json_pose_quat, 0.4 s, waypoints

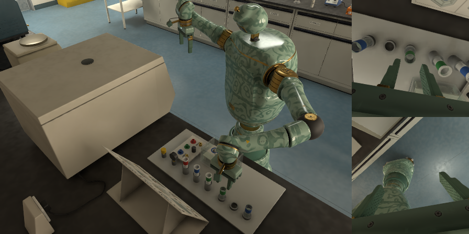R 329 -248 361, 0 0 -100, 0 -100 0, 110. L 472 473 115, -1 -1 -100, 43 -91 0, 40. Base. Camera 850 1004 990, -26 -72 -64, -93 36 -3
{"right": {"position": [0.329, -0.248, 0.361], "rotation": [0.000, 1.000, 0.000, 0.000], "gripper": 0.110}, "left": {"position": [0.472, 0.473, 0.115], "rotation": [0.003, 0.976, 0.218, -0.005], "gripper": 0.040}, "base": [0.000, 0.000, 0.000]}

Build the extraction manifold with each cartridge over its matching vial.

{"left": {"position": [0.473, 0.475, 0.075], "rotation": [0.001, 0.976, 0.218, -0.001]}}
